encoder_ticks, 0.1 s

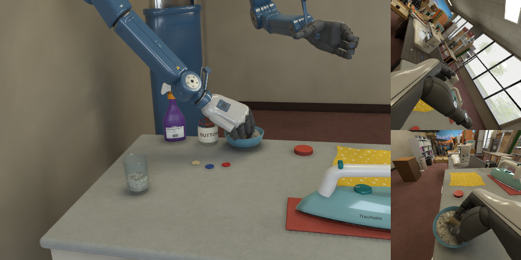R joints 50 39 -107 71 9 11 96, 622 -148 932, -23 51 -83, 92 40 0, 9, tips 21 45 176, 22 86 178, 10 64 89, -15 60 80, -31 60 72. L joints 2 14 -21 97 0 -9 105, 771 62 1250, 54 -84 -6, -83 -55 6, 136, tips 21 15 175, 30 -148 177, 6 -149 178, -18 -150 173, -40 -147 146. Torso joints 816. Camera 1716 -979 1468, -81 47 -36, 52 85 -5
2615,2494,826,2856,2155,2176,3142,9,21,45,176,22,86,178,10,64,89,-15,60,80,-31,60,72,2076,2208,1808,3151,2045,1947,3243,136,21,15,175,30,-148,177,6,-149,178,-18,-150,173,-40,-147,146,816

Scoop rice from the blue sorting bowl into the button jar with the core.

2610,2518,840,2851,2135,2253,3196,0,24,70,168,26,61,169,10,64,89,-15,60,80,-31,60,72,2074,2208,1809,3151,2044,1949,3243,136,21,15,175,30,-148,177,6,-149,178,-18,-150,173,-40,-147,146,816
